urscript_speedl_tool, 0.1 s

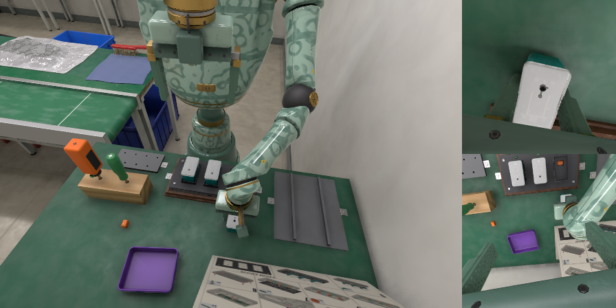R -48 222 325, 0 100 0, 100 0 -2, 110. L 45 610 259, 0 100 1, -99 0 15, 42. Base. Camera 636, 4 76 64, 100 -5 0

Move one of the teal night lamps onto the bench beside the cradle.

speedl(in_tool([0.000, 0.000, 0.000, 0.00, 0.00, 0.00]), a=5) # right
rq_move(0) # right
speedl(in_tool([0.000, 0.000, 0.000, 0.00, 0.00, 0.00]), a=5) # left
rq_move(130) # left
set_base([0.000, 0.000, 0.00])
